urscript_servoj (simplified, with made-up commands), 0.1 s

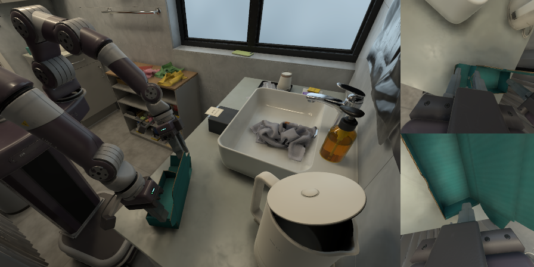R joints -10 61 -9 95 -13 10 -74, 603 -100 60, 40 3 -92, 91 11 40, 0. L joints -2 15 75 45 43 21 -20, 580 114 89, 47 -26 -84, 15 -92 37, 30. Torso joints 702. Base. Camera 816 -294 559, -28 71 -64, 95 31 -7
right: servoj([-0.1770, 1.0679, -0.1643, 1.6626, -0.2292, 0.1683, -1.2884])
right: rq_move(255)
left: servoj([-0.0401, 0.2661, 1.3074, 0.7802, 0.7483, 0.3675, -0.3575])
left: rq_move(173)
set_torso([0.702])
set_base([0.000, 0.000, 0.0000])

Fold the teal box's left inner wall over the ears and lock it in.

right: servoj([-0.1775, 1.0873, -0.1609, 1.6512, -0.2065, 0.1655, -1.3089])
left: servoj([0.0520, 0.2412, 1.3997, 0.7021, 0.8584, 0.4422, -0.5135])
set_base([0.000, 0.000, 0.0001])
